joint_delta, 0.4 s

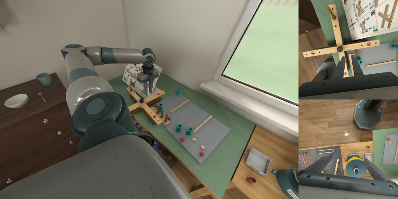R joints 112 48 -96 97 -74 99 -131, 604 -303 391, 0 0 -100, 0 100 0, 128. L joints 97 100 -103 120 85 -85 -64, 356 586 175, 0 1 -100, 99 11 0, 26. Torso joints 723. Base. Head 62 45. Camera 92 73 690, 33 62 -71, 88 -47 0

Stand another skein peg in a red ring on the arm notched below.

R500501500501500500501500 L443404466565451578679500 B500500500
